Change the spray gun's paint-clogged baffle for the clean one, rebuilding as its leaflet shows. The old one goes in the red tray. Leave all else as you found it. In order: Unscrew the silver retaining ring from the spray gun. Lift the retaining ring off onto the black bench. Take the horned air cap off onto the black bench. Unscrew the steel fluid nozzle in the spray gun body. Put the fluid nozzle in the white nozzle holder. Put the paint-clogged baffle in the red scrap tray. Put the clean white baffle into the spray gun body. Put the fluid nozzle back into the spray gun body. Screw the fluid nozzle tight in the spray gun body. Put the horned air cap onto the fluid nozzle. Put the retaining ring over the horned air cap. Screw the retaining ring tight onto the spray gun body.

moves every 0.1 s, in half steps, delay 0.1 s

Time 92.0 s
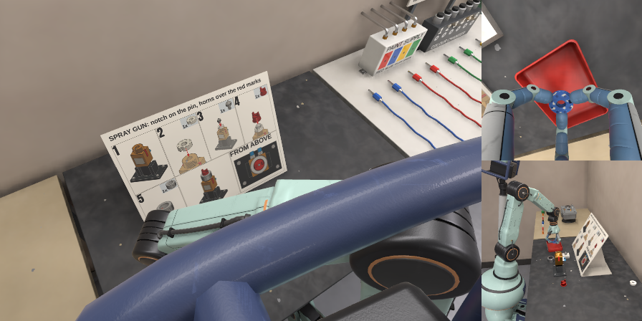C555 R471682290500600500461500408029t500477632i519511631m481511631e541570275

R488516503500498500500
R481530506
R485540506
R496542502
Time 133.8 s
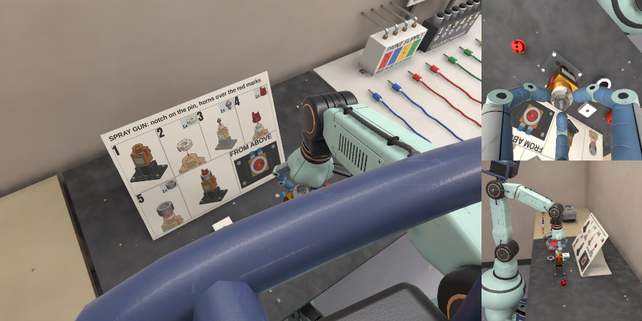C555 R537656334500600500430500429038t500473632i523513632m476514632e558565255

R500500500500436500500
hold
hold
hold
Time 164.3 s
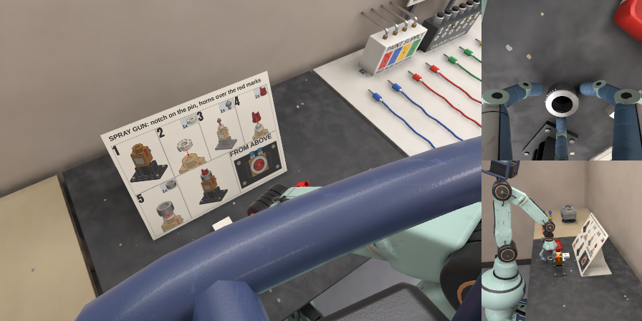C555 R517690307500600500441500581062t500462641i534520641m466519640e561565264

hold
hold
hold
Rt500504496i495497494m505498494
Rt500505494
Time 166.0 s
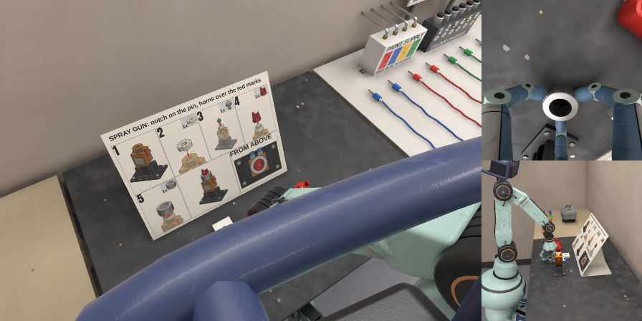C555 R517691307500600500441500581043t500469634i525514631m475513632e560565265

R500462500500494500500
R500438502500486500500i478488486
R505422507500480498500
R509416511500474498500
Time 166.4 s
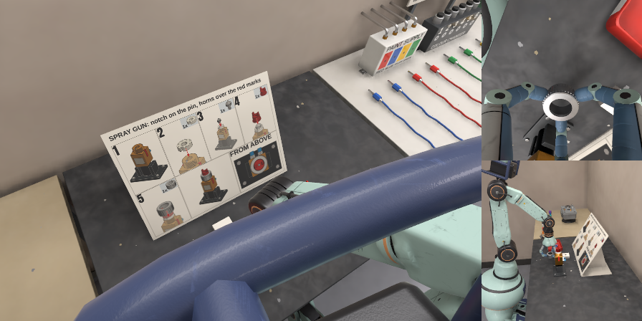C555 R517680307500600501435499576043t500469634i525514632m475514632e565565260

R512416517498470500500
R515418522498468500500
R520418530500466498500
R526422535500464498500
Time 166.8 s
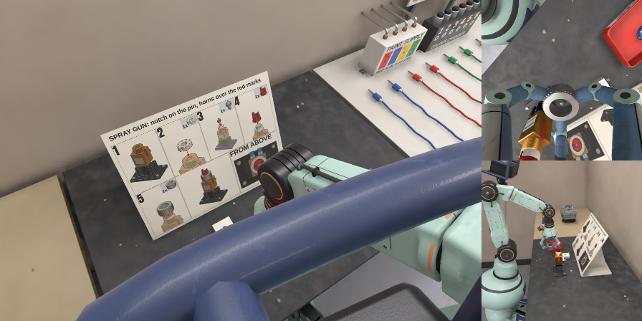C555 R520662312499600500419499559043t500469634i525514632m475514632e571565251

R531430543500466500500
R536434550500466500500
R541444556500468498500
R545456561500470498500
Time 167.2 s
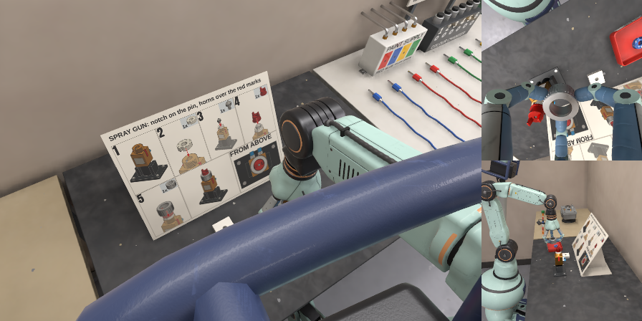C555 R528646321499600500407499536043t500469634i525514632m475514632e567566246

R545474561502474498500
R540500554502478498500
R528512537502486498500t500517492i478488487m522489487
R512508517
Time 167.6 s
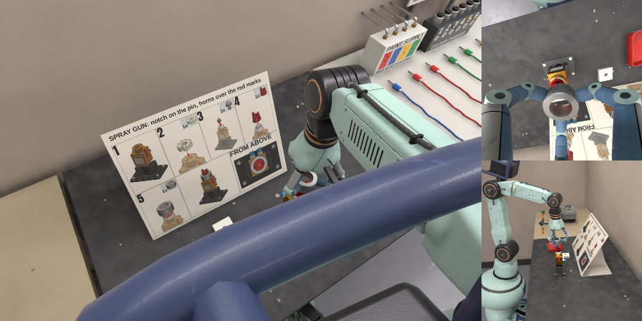C555 R536642332499600500402499520043t500469634i525514632m475514632e559565250

R502502504500498500500
hold
hold
hold
R498508500
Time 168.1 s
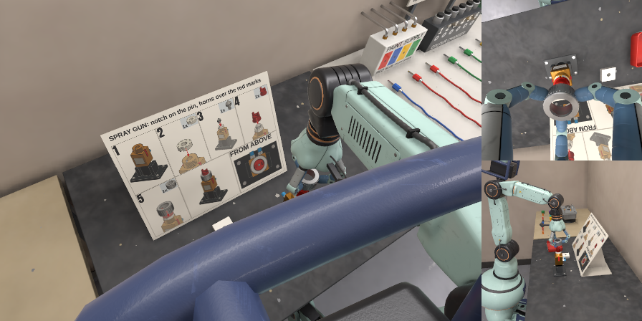C555 R537643334500600500401500517043t500470634i526514632m475514632e558565252

R498518500
R498538500
R500554500
R500554500
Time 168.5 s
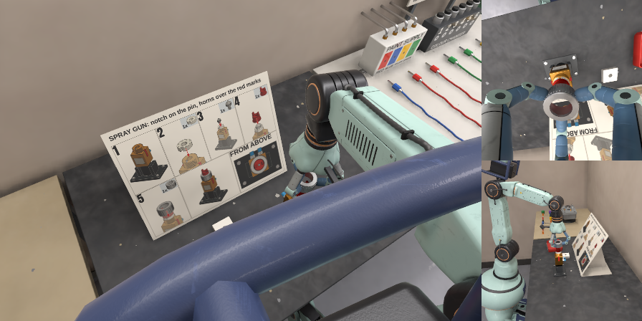C555 R537647334500600500401500517043t500470634i526514632m475514632e558565253

R500542500
R500530500
R500520500
hold
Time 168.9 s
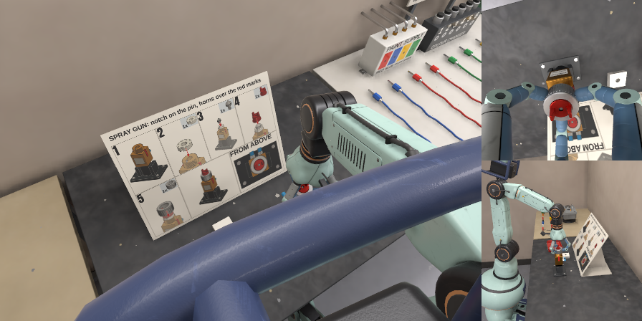C555 R537657334500600500401500517043t500470634i526514632m475514632e557565256

R500502500
hold
hold
R500502500500546500500
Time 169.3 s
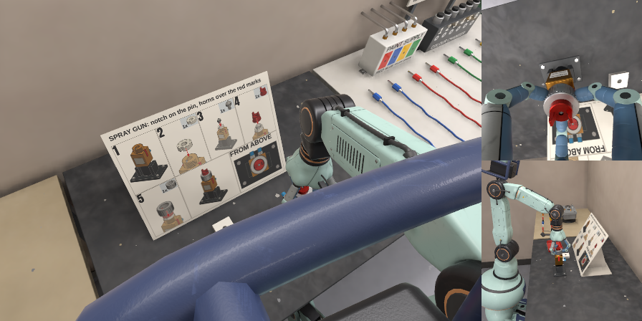C555 R537658334500600500401500517043t500470633i526514632m475514632e557565256

R500502500500590500500
R500502500500608500500
R500502500500610500500t500517491m522489488
R500502498500608500500
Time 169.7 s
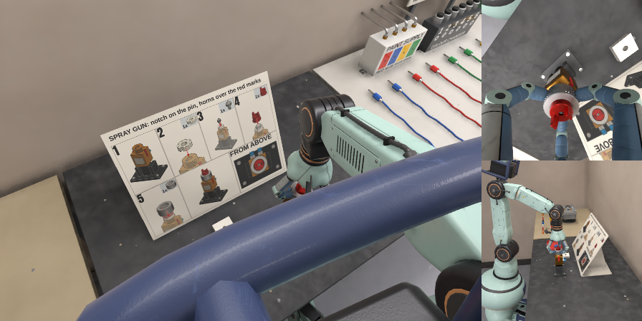C555 R537658334500600500431500572043t500470633i526514632m475514632e557565256

R500502498500608500500
R500502498500608500500
R498502500500606500500
R498502500500610500500
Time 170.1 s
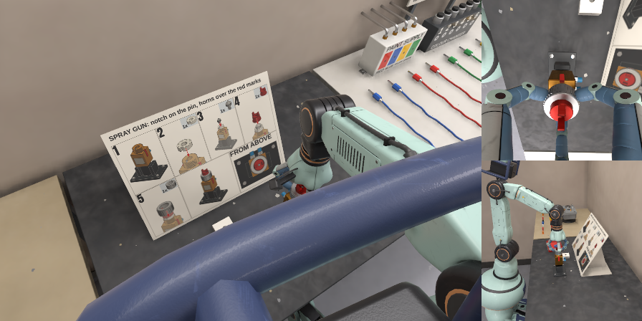C555 R538658334500600500504500600043t500470633i526515632m475515632e557565256

R498502500500610500500
R498502500500608500500
R498502500502608500500
R498502500502608500500
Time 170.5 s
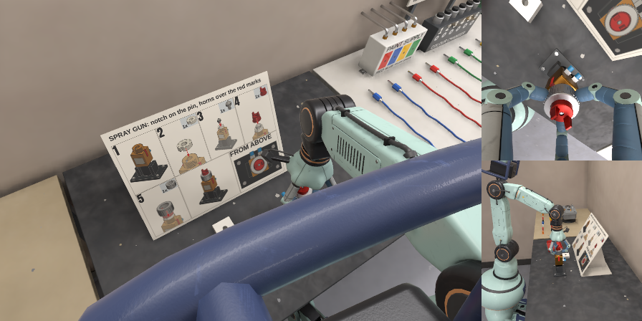C555 R538658334500600500576500565043t500470633i526515632m475515632e557565256

R498502500500608500500
R498502500500608500500
R498502502500610500500
R498502502500608500500
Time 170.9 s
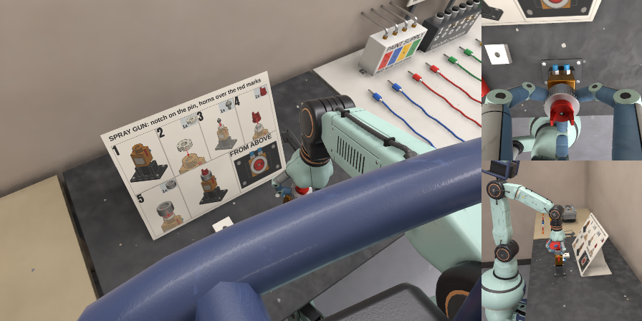C555 R537658334500600500599500489043t500470633i526515632m475515632e558565256

R498502502500608500500
R498502502500606500500
R500502502500600500500
R500502502500562498500
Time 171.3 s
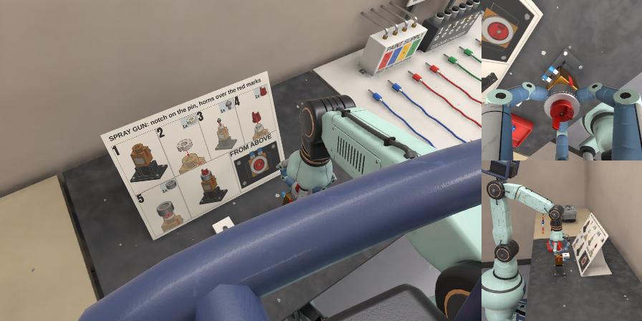C555 R537658334500600500568500427043t500471633i526515632m475515632e557565256

R500502502500522498500
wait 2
Rt500508496i487493495m512494495
Rt500501500i499500500m501500500
Rt500498500i501501500m499501500
R500502500500492500500t500496501i503502502m497501501
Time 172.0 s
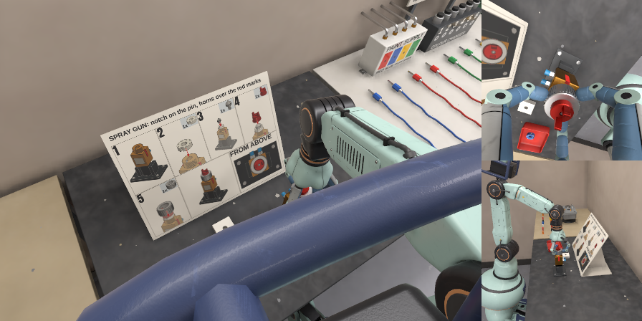C555 R537658334500600500546500411045t500470633i527516633m474516633e557565256

R500502500500454500500t500493505i508504509m492504508
R500502500500416500500t500492507i509504510m491504509
R500500500500398500500t500496505i504502505m495503506
R502500500500394500500m499500501
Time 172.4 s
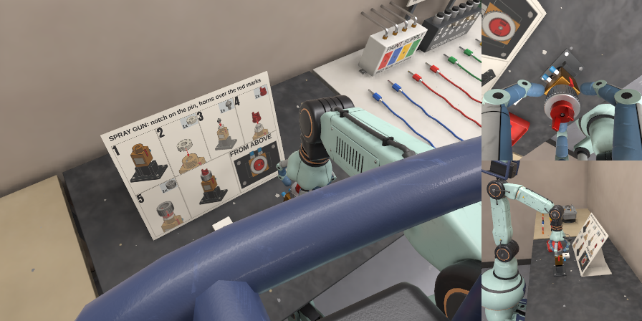C555 R537659334500600500572500431061t500463638i534520641m467520640e557565256

R502500500500396500500i498499499m501499500
R500498500500396500500
R500498500500396500500
R500500500498394500500t500499501
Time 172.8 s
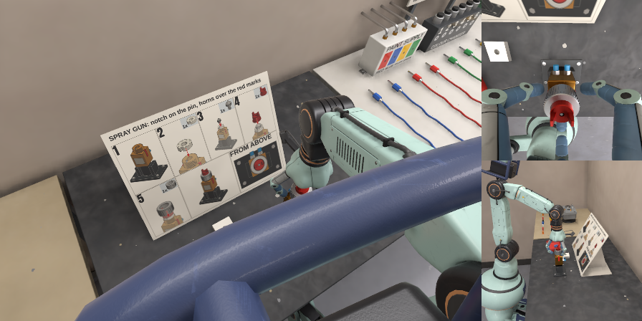C555 R537658334501600500599499514062t500462640i534520641m466520641e558565256

R500500500498394500500
R500500500500396502500
R500500500500396502500
R500500500500396500500
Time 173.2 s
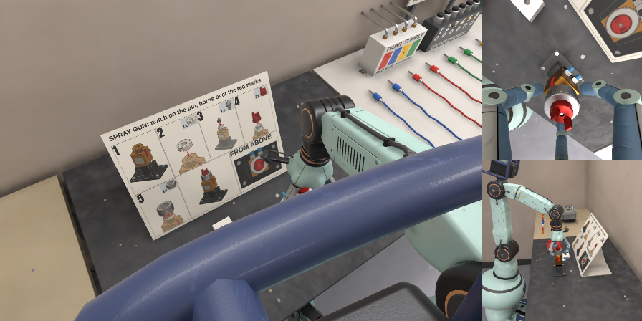C555 R537658334500600500559500581062t500461641i534520641m466519641e558565256

R500500500500396500500
R500500500500396500500
R500498500500396500500
R500498500500394500500
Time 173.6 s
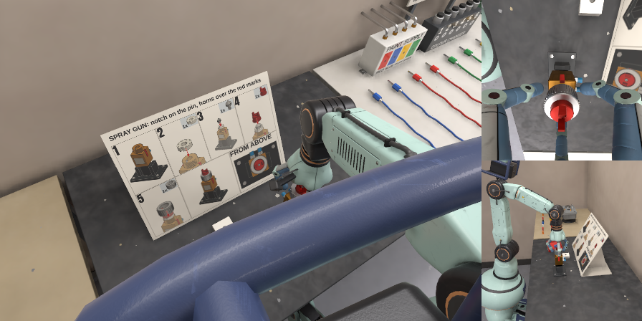C555 R537658334500600500484500599062t500461641i534520641m466519641e558565256

R500500500500394500500
R500500500500396500500
R500500500500396500500
R500500500500396500500
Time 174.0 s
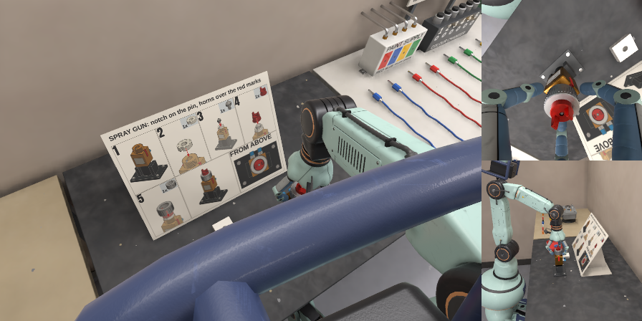C555 R537658334500600500417499556062t500461641i534520641m466519641e558565255

R500500500500396500500
R500500500500394500500
R500500500500396500500
R500498500500396500500
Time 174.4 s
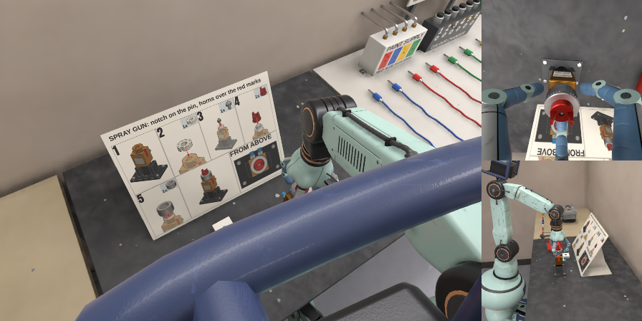C555 R537658334499600500402499480062t500461641i534520641m466519641e557565256

R500498500500394500500
R500500500500402500500
R500500500500440500500
R500500500502480500500
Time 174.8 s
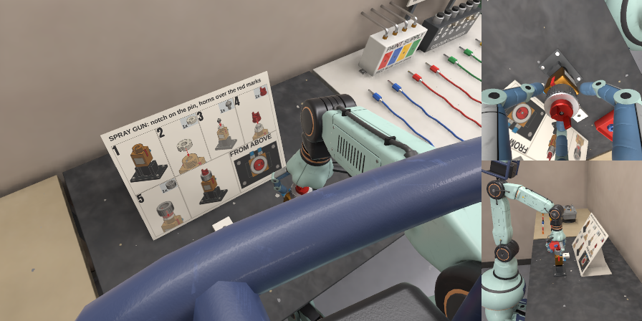C555 R537658334500600499441499419062t500461641i534520641m466519641e557565256

hold
hold
Rt500502498i496497494m504498494
Rt500505494
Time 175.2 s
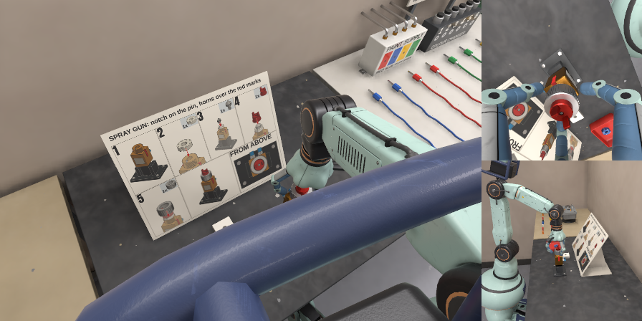C555 R537658334500600500444500417062t500461641i534520641m466519641e558565255

Ri496498494m504498494
Ri496498496m504498496
Rt500501498i496498497m504497497
Rt500501498i496498499m504498499
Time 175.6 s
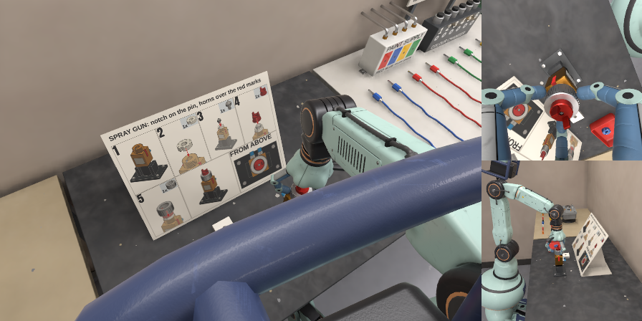C555 R537658334500600500444500417050t500466635i528516633m472516633e558565255

Rt500502498i501500500m499500500
Rt500503498i501501500m499501500
Rt500504499
Rt500504500
Rt500502500i495497498m505497498
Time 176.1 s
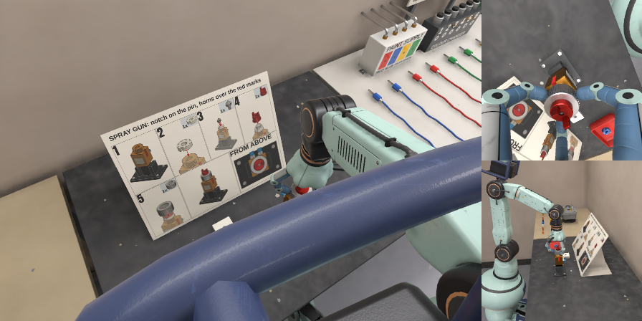C555 R538658334500600500444500417048t500469633i528516633m472517633e558565255

Rt500508496i486492493m514492493
Rt500515492i479488487m521487487
Rt500516492i479488487m522487487
R500498500500508500500m521488487
R500498500500544500500
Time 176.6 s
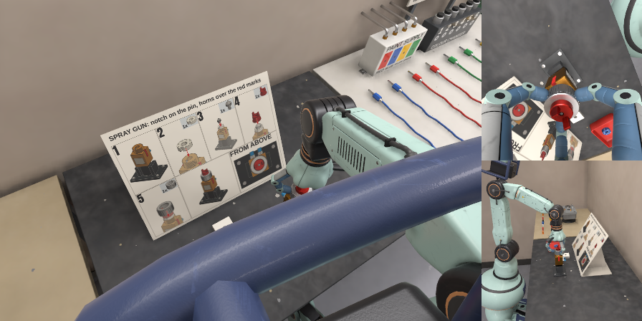C555 R537658334500600500444500417043t500471632i525514632m474514632e558565256

R500498500500584500500
R500498500500600500500
R500498500500604500500
R500498500500604500500
